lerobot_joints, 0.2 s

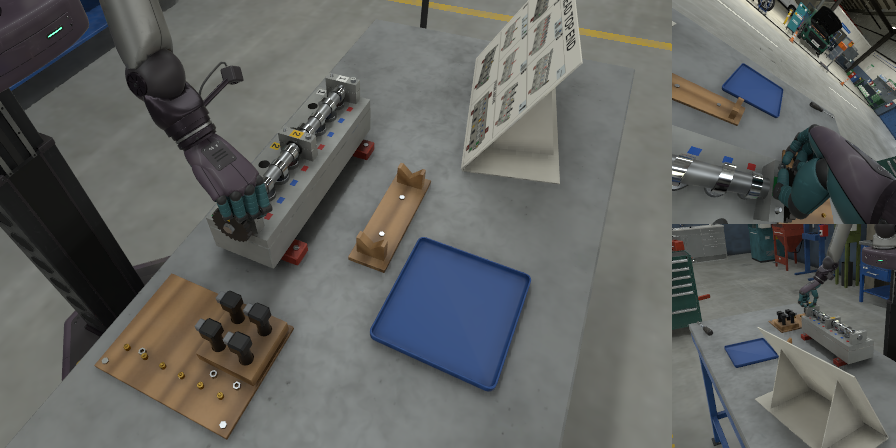R joints -24 56 -20 115 10 -23 22, 533 20 1003, 3 -2 -100, 96 -26 3, 0, tips 17 36 106, 18 58 108, 7 43 74, -10 40 66, -21 39 60. Torso joints 924. Base. Camera 908 -358 1568, -33 56 -76, 89 45 -5
{"j1.pos": -24.1, "j2.pos": 55.7, "j3.pos": -19.8, "j4.pos": 114.7, "j5.pos": 10.4, "j6.pos": -22.7, "j7.pos": 21.8, "grip.pos": 0, "thumb_x.pos": 17.3, "thumb_y.pos": 36.0, "thumb_z.pos": 106.5, "index_x.pos": 18.2, "index_y.pos": 58.2, "index_z.pos": 108.5, "middle_x.pos": 6.7, "middle_y.pos": 43.1, "middle_z.pos": 74.1, "ring_x.pos": -10.2, "ring_y.pos": 40.3, "ring_z.pos": 66.1, "little_x.pos": -21.4, "little_y.pos": 39.2, "little_z.pos": 59.7, "t1.pos": 924.1, "forward.pos": 0.0, "left.pos": 0.0, "turn_left.pos": 0.0}

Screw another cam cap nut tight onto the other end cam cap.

{"j1.pos": -20.6, "j2.pos": 55.1, "j3.pos": -17.3, "j4.pos": 114.8, "j5.pos": 5.7, "j6.pos": -24.2, "j7.pos": 21.5, "grip.pos": 0, "thumb_x.pos": 18.3, "thumb_y.pos": 36.0, "thumb_z.pos": 105.5, "index_x.pos": 19.2, "index_y.pos": 55.3, "index_z.pos": 106.5, "middle_x.pos": 6.6, "middle_y.pos": 43.2, "middle_z.pos": 74.3, "ring_x.pos": -10.3, "ring_y.pos": 40.3, "ring_z.pos": 66.1, "little_x.pos": -20.7, "little_y.pos": 39.4, "little_z.pos": 59.7, "t1.pos": 924.1, "forward.pos": 0.0, "left.pos": 0.2, "turn_left.pos": 0.0}
